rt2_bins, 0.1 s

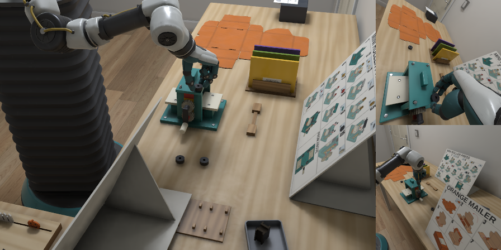R 530 -403 137, 0 -1 -100, 79 62 -1, 21, tips 15 28 124, 24 64 125, 6 64 125, -10 40 66, -21 39 60. Base. Camera 522 -1341 720, -2 79 -61, 100 1 -1

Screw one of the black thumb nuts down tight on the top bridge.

0 129 128 127 129 127 153 218 128 128 128 128 127 128 128 127 128 128 128 128 128 128 128 128 128 128
